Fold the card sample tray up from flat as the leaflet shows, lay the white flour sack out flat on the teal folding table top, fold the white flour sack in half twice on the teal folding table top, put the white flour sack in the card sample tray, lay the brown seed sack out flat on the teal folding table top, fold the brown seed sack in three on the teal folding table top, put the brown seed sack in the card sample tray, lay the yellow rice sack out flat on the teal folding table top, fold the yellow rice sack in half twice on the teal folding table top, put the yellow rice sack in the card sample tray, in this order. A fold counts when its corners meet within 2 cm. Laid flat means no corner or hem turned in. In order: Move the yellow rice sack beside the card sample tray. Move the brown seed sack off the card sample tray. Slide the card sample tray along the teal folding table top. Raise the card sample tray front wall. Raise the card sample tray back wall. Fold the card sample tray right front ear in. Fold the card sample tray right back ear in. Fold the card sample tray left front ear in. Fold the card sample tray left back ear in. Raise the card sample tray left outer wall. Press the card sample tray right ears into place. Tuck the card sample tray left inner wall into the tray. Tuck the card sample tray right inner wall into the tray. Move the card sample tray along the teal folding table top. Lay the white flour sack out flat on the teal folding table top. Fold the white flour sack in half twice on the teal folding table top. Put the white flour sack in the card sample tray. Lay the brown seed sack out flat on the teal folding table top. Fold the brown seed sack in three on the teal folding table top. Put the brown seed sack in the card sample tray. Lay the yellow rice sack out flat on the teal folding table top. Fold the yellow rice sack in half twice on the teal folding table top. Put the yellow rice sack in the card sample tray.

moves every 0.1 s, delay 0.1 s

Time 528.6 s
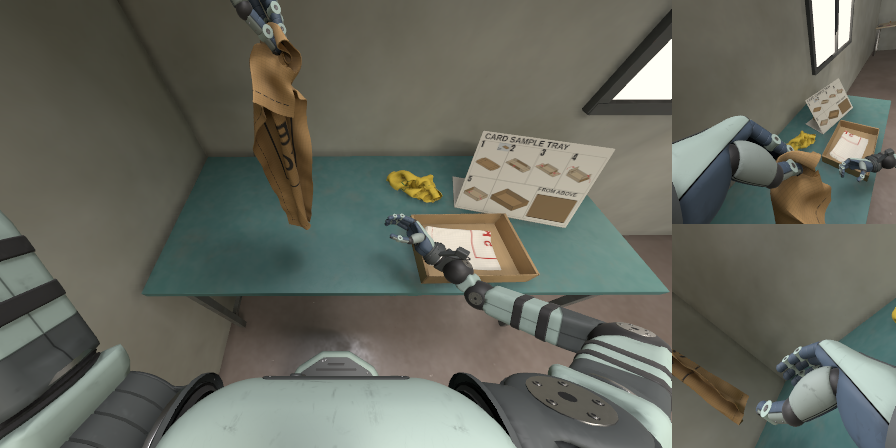C555 R536624333403475499499500600040t512513605i518566605m503566605r489566602e614603259 L477526340550582472451500413000t513469605i518460605m503458606r489461603e418518278 E500555

hold
hold
hold
hold
hold
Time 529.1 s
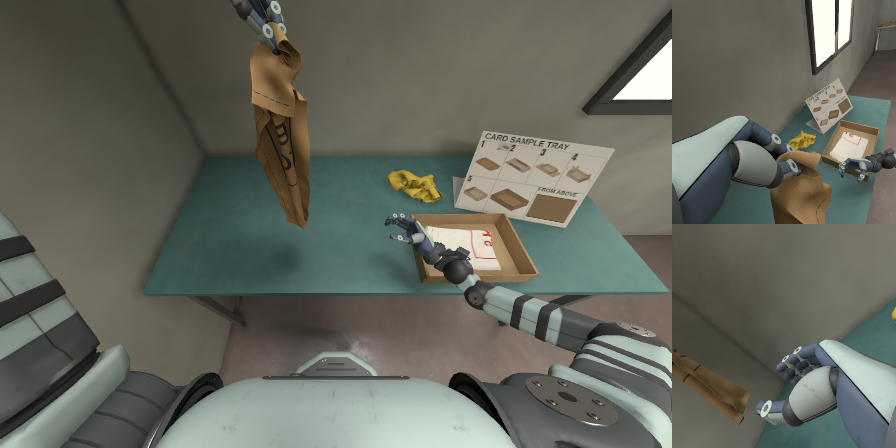C555 R536624333403475499499500600040t512513605i518566605m503566605r489566602e614603259 L477526340550582472451500413000t513469605i518459605m503458606r489461603e418518278 E500555

hold
hold
hold
hold
hold
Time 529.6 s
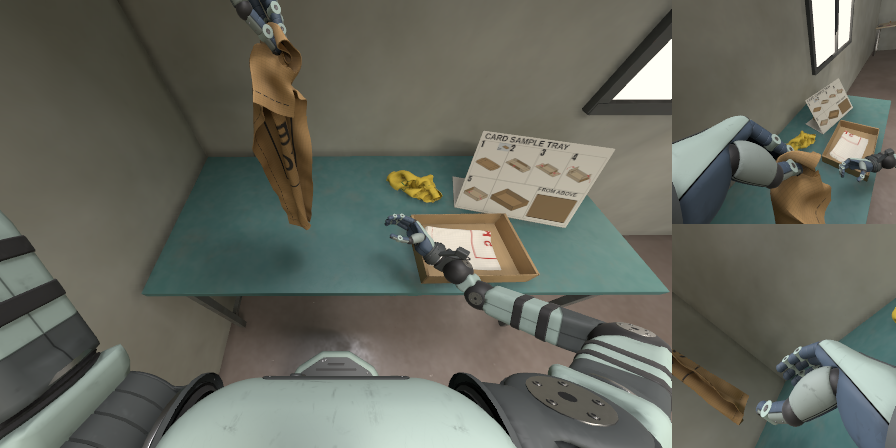C555 R536624333403475499499500600040t512513605i518566605m503566605r489566602e614603259 L477526340550582472451500413000t513469605i518459605m503458606r489461603e418518278 E500555

hold
hold
hold
hold
hold
